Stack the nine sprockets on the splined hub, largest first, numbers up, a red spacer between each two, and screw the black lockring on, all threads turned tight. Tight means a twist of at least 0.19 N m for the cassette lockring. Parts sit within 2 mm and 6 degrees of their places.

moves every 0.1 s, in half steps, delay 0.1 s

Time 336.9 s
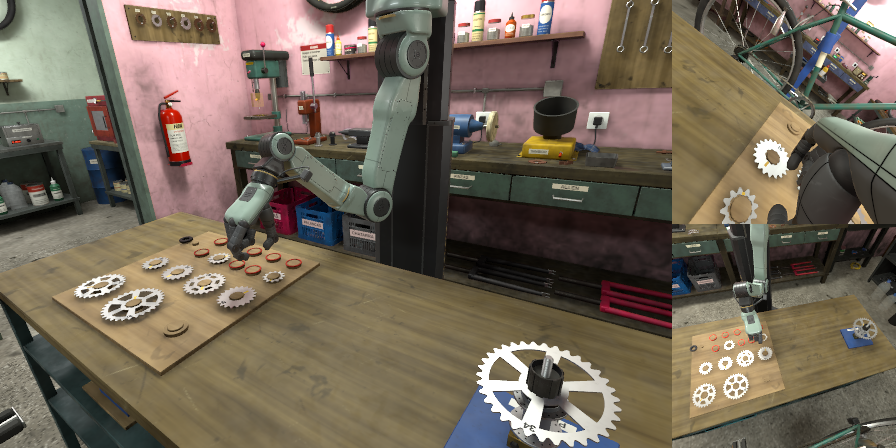C522 R448593443499600498444498417031t521521631i522590631m508552589r487548580e523586505

R425524578500490500500
R434532570501492502500
R457536547501494502500
R480534521
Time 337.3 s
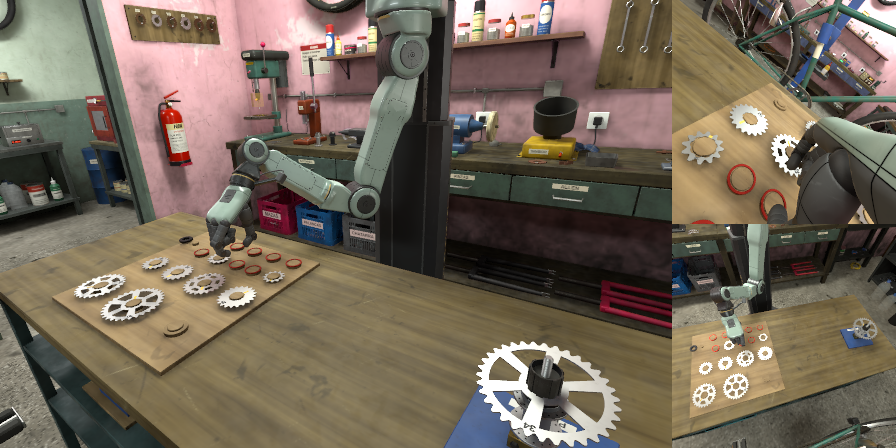C522 R432599459500600497451498413031t521521631i522590631m508552589r487548580e516584510

R493522505
R500508500
hold
hold
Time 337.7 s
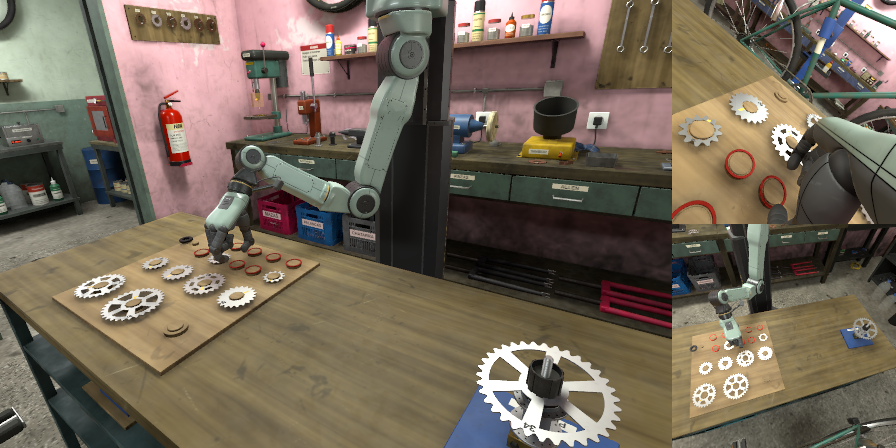C522 R430603461499600498451498413031t521522631i522590631m508552589r487548580e516584511

R501506497
R501514497503498501500
R502522499
R500526500
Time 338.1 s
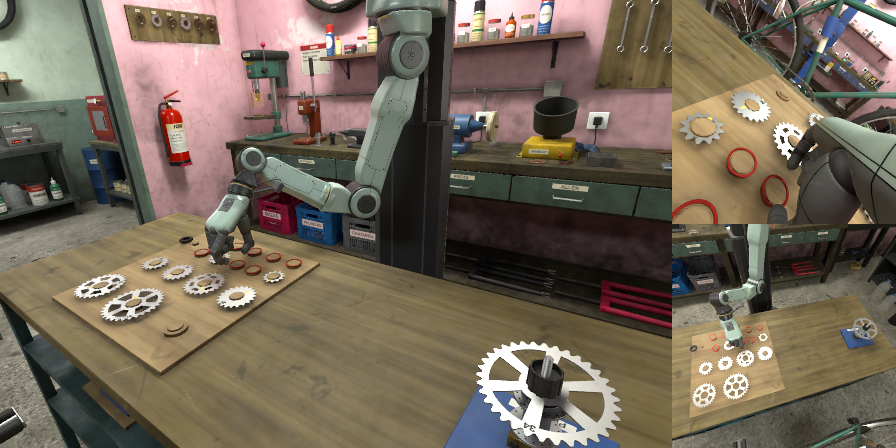C522 R430605461499600499452498412031t521522631i522590631m508552589r487548580e516585511

R500522500
R500514500
R500508500
hold
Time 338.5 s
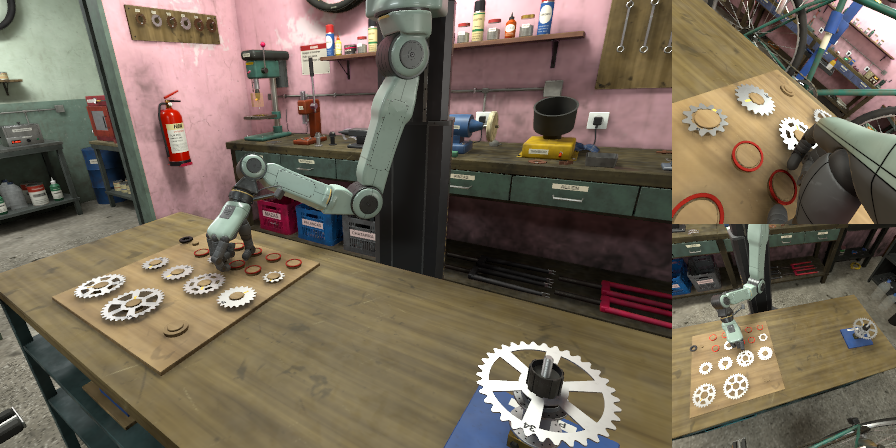C522 R430610461499600499452499412031t521522631i522590631m508552589r487548580e518585511

hold
Rt501502498i500499499
Rt501505498i501495499
hold
Ri501496500
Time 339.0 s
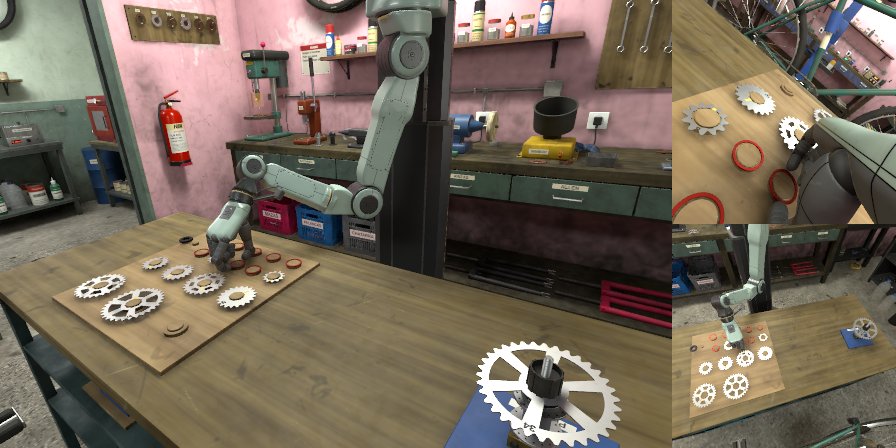C522 R430610461499600499452499412026t522525629i522587631m508552589r487548580e518585511

Ri500495500
Rt500504500i500495500
Ri500495500
Rt500501499i500499499
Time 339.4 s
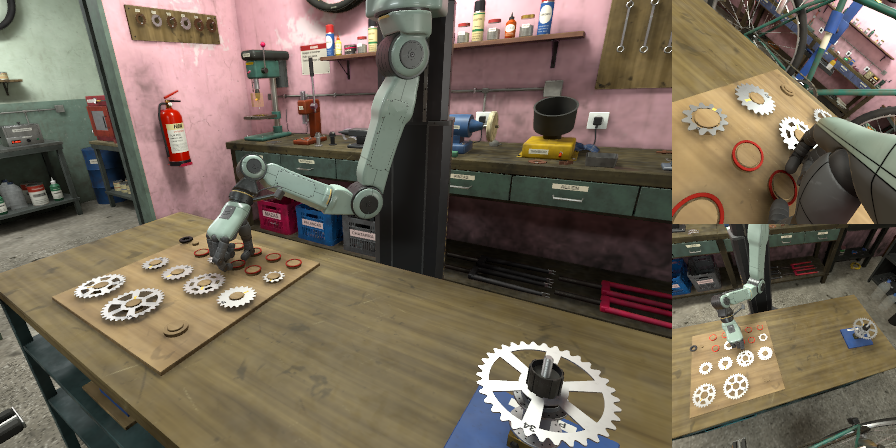C522 R430610461499600499452499412021t522527629i523583631m508552589r487548580e518585511

Rt501503499i501497498m500500497r500501497
Rm500500496r500500496
Rt501504499i501496499
Rt500503499m500500496r500500497
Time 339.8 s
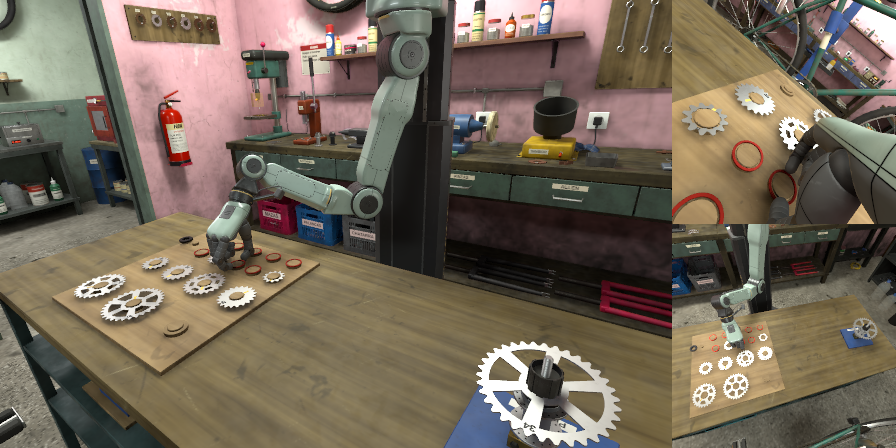C522 R430609461499600499452499412020t523528629i523583630m508552586r487549576e518585511

Rr500501497
Rm500500497
hold
R500500500
R500494500
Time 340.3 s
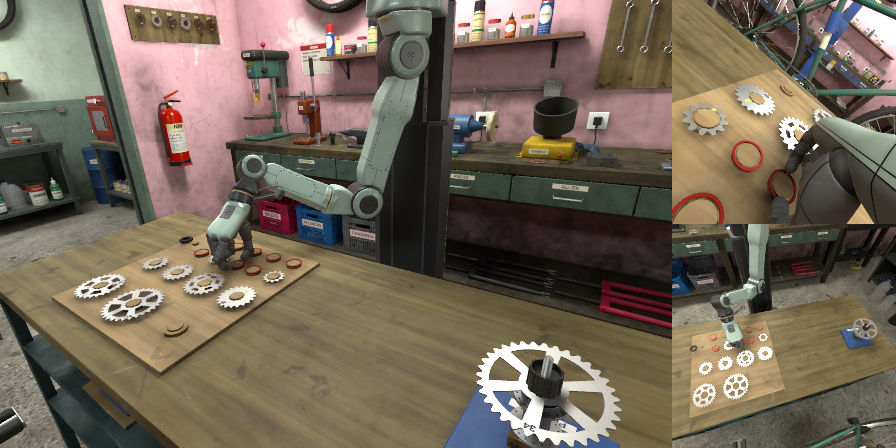C522 R430609461499600499452499412020t523529629i523583630m508552582r487549573e518585511

R500484500
R502466496m500500499r500501499
R509454489
R531450467500498500500
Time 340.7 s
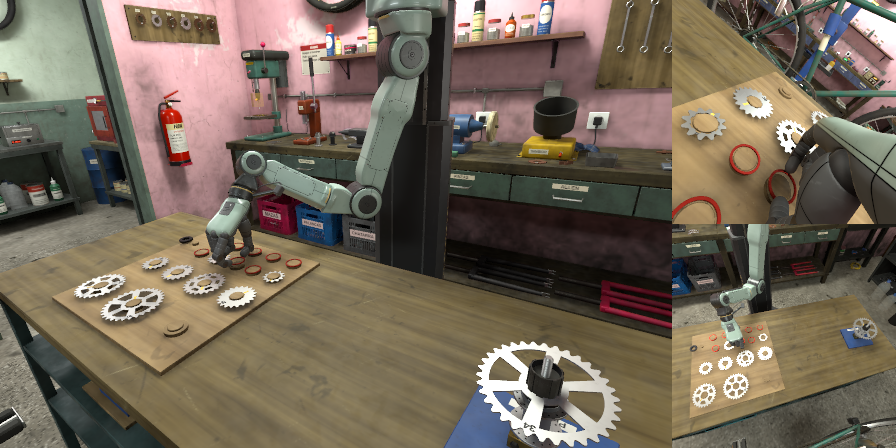C522 R431606460499600499452499412020t523529629i523583631m508552582r487550573e516585511

R555454443500494500500
R573462426500494500500
R580470416499494498500
R582474414499494498500
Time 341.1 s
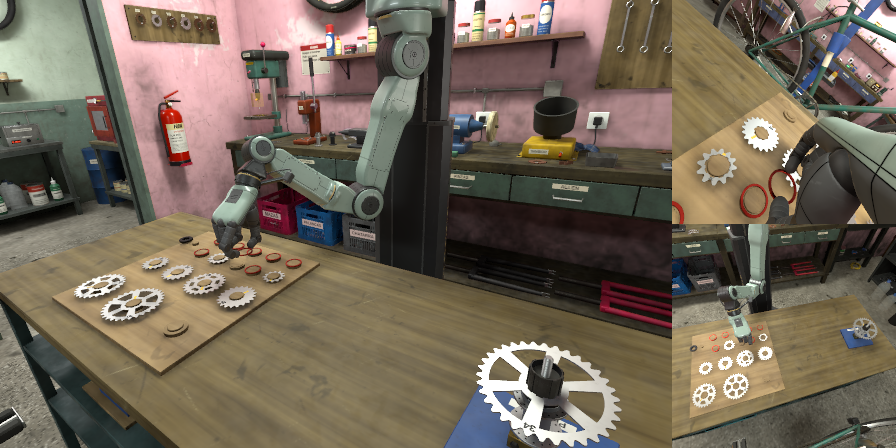C522 R441596449498600499454498411020t523529629i523583631m508552581r487550572e518585507

R580474416499494498500
R580472416499492498500
R580472416499492498500
R580472416499494498500
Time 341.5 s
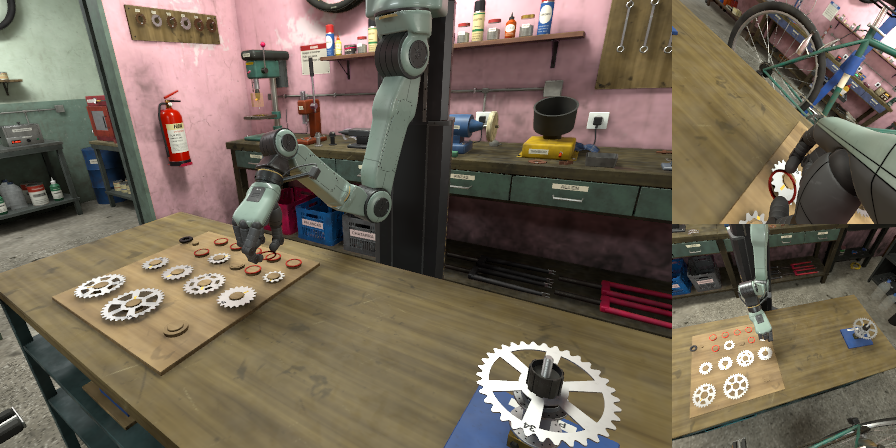C522 R459590430499600499459499409020t523529629i523583631m508552581r487550572e522585501

R580472416499494498500
R580474416499494498500
R579472414499492498500
R580472416500492500500
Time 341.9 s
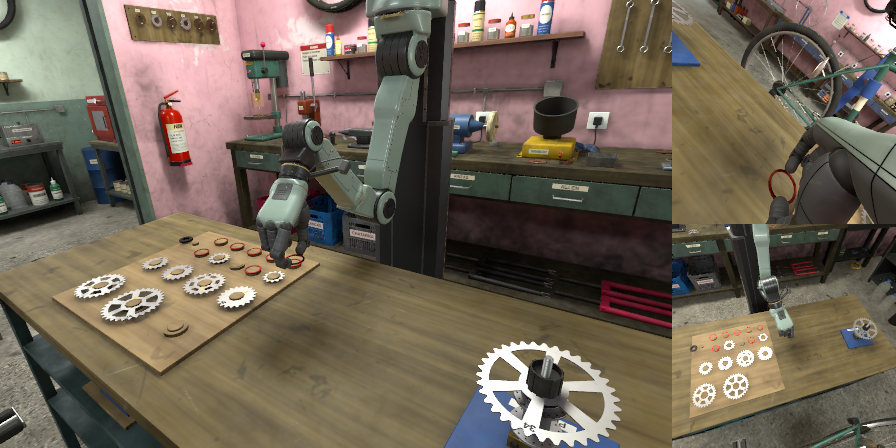C522 R477583411499600499463499407020t523529629i523583631m508552581r487550572e525583492

R580472416498494501500
R580474416497494499500
R580474416499492498500
R580472416499494498500
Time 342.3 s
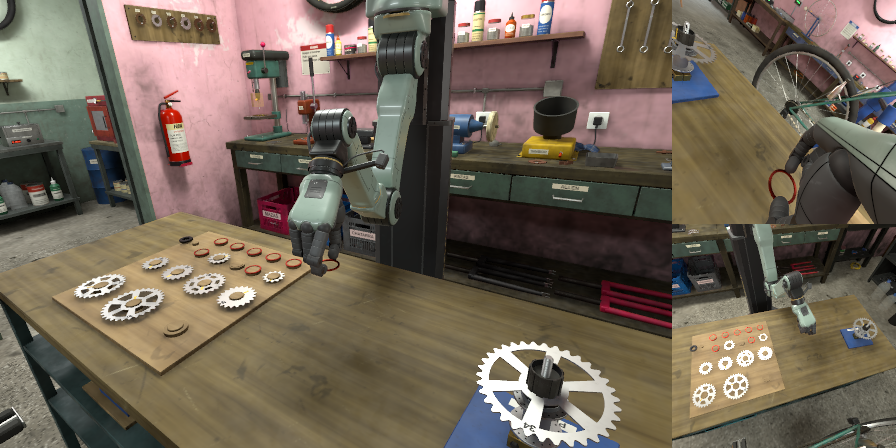C522 R495577392499600499467499405020t523529629i523583631m508552581r487550572e528580479

R580472416497494499500
R580472416497494499500
R580472416499494498500
R580472416500492500500
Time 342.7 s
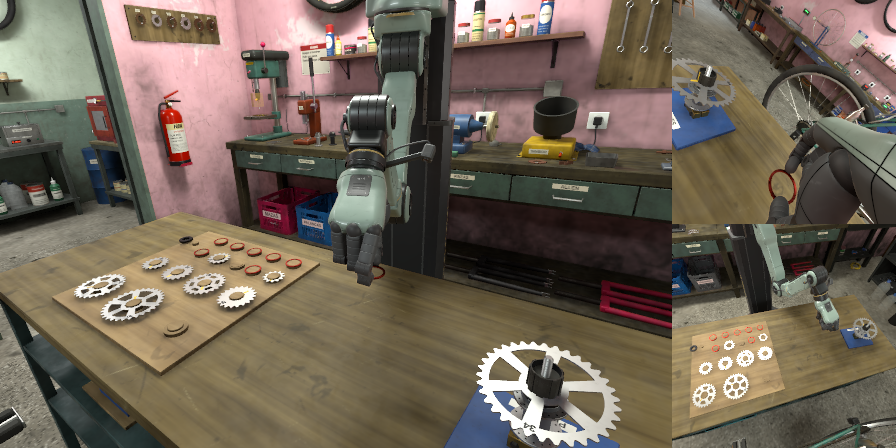C522 R513571373499600499472499404020t523529629i523583631m508552581r487550572e533573465

R580472416498492501500
R580472416497494499500
R580472416497494499500
R579474417497494499500
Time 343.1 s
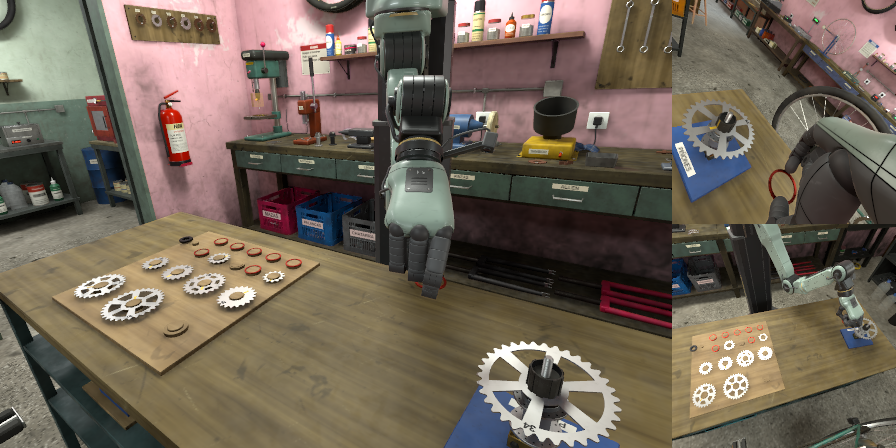C522 R531565354499600499477499403020t523529629i523583631m508552581r487550572e540563451

R579476417497494499500
R575482419497494499500
R567492427497494499500
R543510453
